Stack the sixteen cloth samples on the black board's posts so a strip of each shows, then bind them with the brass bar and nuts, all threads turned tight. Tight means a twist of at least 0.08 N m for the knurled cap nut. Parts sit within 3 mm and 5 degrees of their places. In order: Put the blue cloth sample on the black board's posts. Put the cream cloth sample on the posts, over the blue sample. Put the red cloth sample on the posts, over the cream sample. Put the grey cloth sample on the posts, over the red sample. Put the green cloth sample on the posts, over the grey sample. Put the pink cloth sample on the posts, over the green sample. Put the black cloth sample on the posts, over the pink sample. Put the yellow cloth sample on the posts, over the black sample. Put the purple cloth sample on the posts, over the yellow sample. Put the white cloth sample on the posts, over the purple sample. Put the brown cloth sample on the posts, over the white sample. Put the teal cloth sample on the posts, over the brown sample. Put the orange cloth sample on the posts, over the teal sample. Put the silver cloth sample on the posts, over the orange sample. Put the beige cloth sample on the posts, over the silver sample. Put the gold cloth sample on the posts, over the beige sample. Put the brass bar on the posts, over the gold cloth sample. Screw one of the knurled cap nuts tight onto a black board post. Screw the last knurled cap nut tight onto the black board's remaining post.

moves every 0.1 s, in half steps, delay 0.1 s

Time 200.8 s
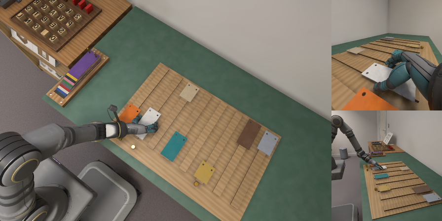C570 R490708316540569561588489454057t513505605i518574606m503574606e426612266

Rt500501500i500501500m500499499
Rt500505500i500501500m500498499
Rt500507500i500501500m500497499
hold
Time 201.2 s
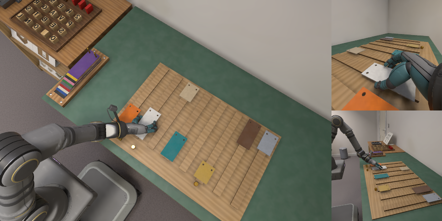C570 R490707316540569561588489454053t513506605i518569606m503573606e425612266

R501486498t499507499i499498499m500494499
R501464498i500498499
R501432498t499507500i500498500m501493499
R502402501499502502500i500499500
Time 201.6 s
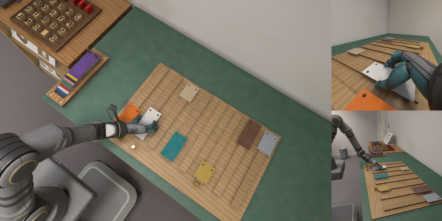C570 R490705316540569561588489454050t513508604i518567605m503574606e424611264

R497378505497502501500
R490368513
R476372527497500501500
R458388549496500502500
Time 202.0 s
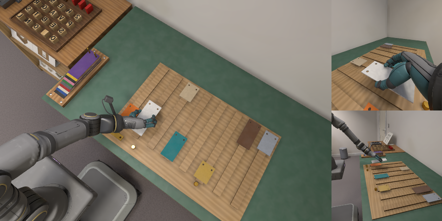C570 R490686317540569560588489454050t513508605i518566605m504573606e416605252

R438412570
R421440585496500502500
R413462594496502502500
R410476599496502502500
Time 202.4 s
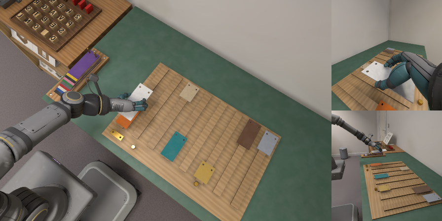C570 R480669327540571559588489454050t513508605i518566605m504573606e411603247

R409482601496502502500
R409486601
R407490600497500501500
R407498600497500501500
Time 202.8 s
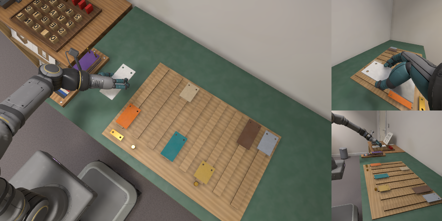C570 R464665345539573556587489453050t513508605i518566605m504573606e411606258

R408514596496500502500
R409534589
R415558579499500502500
R423580567499500502500
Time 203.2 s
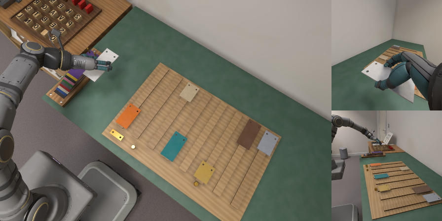C570 R447667362539574554587489453050t513508605i518566605m504573606e411613273

R437590553
R452584539499500502500
R469562523
R485532512500500500500
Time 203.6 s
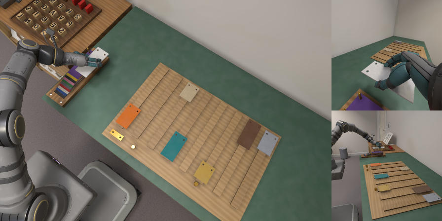C570 R434683373539575553587489452050t513508605i518566605m504573606e407626287

hold
hold
hold
R484500511499498502500
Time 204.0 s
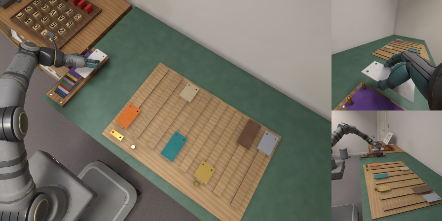C570 R433686374539575553587489452050t513508605i518566605m504573606e406627288

R464502524498498503500
R446504537
R448506538498498503500
R458506530
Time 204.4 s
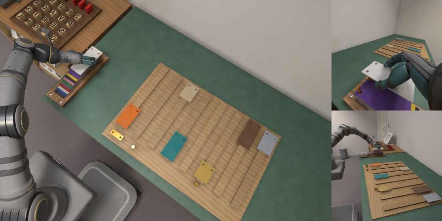C570 R425687380537577552588490453050t513508605i518566605m504573606e403633293

R471508520
R485510509499500502500
R494512506
R499510502
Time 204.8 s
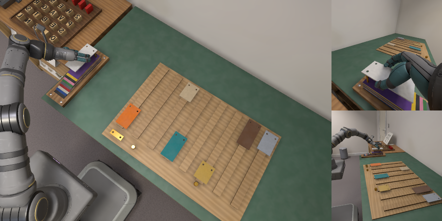C570 R421688382536577552588490454050t513508605i518566605m504573606e401637295

hold
hold
hold
R503502499
R503506499
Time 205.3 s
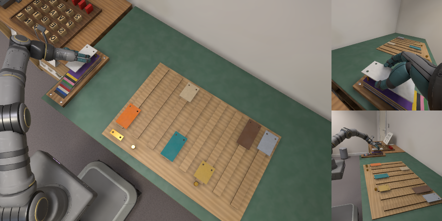C570 R421689383536578552588490454050t513508605i518566605m504573606e401638295

R503510499501500498500
R503510499
R503508499t501507499
R503504499
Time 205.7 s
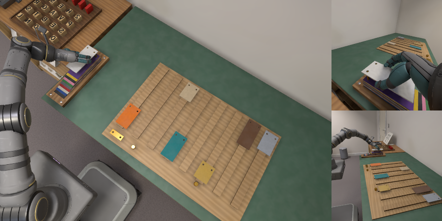C570 R421691383537577552588490454050t513508605i518566605m504573606e401639295

R501502498
hold
R499500497
R499500497
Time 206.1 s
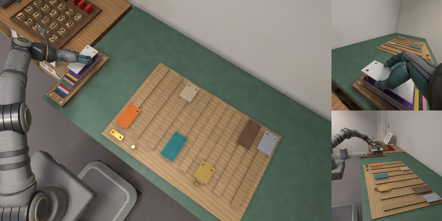C570 R421692382537577552588490454050t514508604i518566605m504573606e401639296

R502500497
R506502499
R504502500
Rt499507500
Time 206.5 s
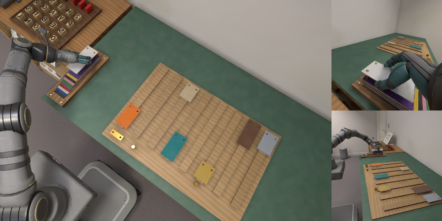C570 R421692382537577552588490454050t514508604i518566605m504573606e401639295

R500502500
hold
hold
hold
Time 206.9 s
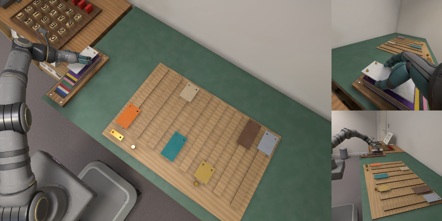C570 R421693382537577552588490453050t513508604i518566605m504573606e401639296

R503510499
R503522499501500503500
R503530499
R503528499
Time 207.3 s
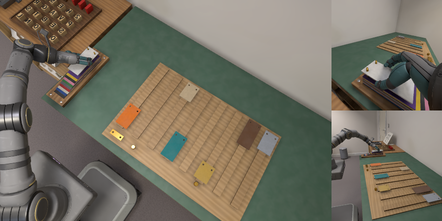C570 R421695383536577552588490453050t513508604i518566605m504573606e401640296

R501518498
hold
hold
hold
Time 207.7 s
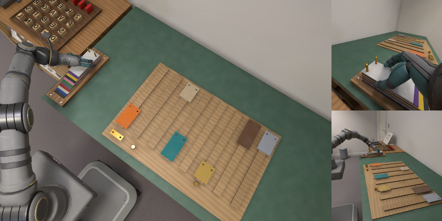C570 R421698382536577552588491453050t513508604i518566605m504573606e401641297

hold
Rt499507500
Rt499503500m500497500
Rt500499500m500501500
Ri500501500
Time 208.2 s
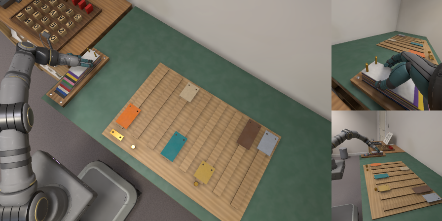C570 R421698382536577552588491453050t513507604i518566605m504573606e401641297

Rt500498500i500502500m500502500
Rt500498500i500503500m500502500
R502500501t500497500i500504500m500503500
Rt500494500i500510500m500505500
